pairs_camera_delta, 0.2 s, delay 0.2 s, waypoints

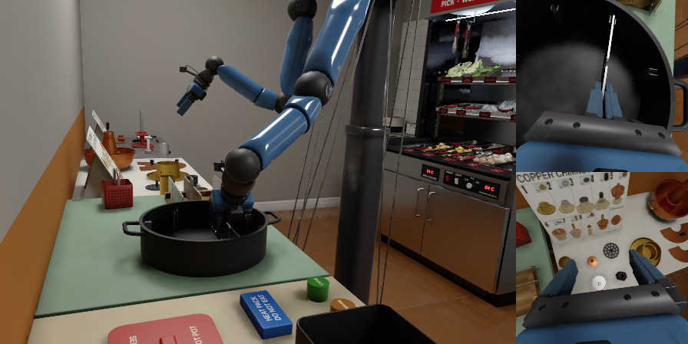R -317 -262 1675, -65 73 21, -18 -41 89, 94. L -86 136 1034, -24 67 70, 94 -4 35, 7. Base. Camera 1210, 4 -98 -21

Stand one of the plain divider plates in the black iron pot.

R: position x=+0 y=+0 z=+0 | L: position x=+0 y=+1 z=+1 rotation rx=-0.4 ry=-0.1 rz=+0.2 grip=+25
